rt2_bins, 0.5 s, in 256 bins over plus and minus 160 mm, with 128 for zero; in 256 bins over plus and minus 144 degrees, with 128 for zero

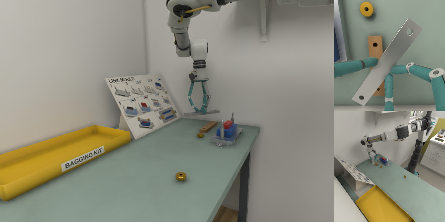R -115 -749 90, -1 2 -100, -27 -96 -1, 20, tips 0 -28 200, 3 7 197, -11 6 197. Base. Camera 626 -147 309, -64 -73 -22, -75 66 -4

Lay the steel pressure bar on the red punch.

0 139 211 151 130 127 148 248 128 128 128 128 128 128 128 128 128 128 128 128
